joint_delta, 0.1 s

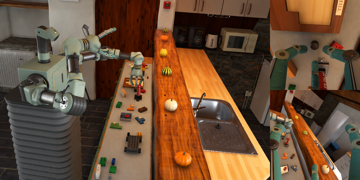R joints 98 35 -33 126 -125 80 -71, 406 -21 578, 52 85 -7, 85 -52 4, 142, tips 0 -82 147, 71 41 147, -71 41 147. L joints 87 63 -93 57 -120 103 0, 510 583 61, -1 -1 -100, 80 60 -1, 41, tips 0 29 146, 25 -14 147, -24 -14 147. Torso joints 440. Base. Camera 716 -1341 960, -10 89 -44, 99 14 6

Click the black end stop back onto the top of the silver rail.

L474504508504511467492501t500500500i500500500m500500500 B500500500
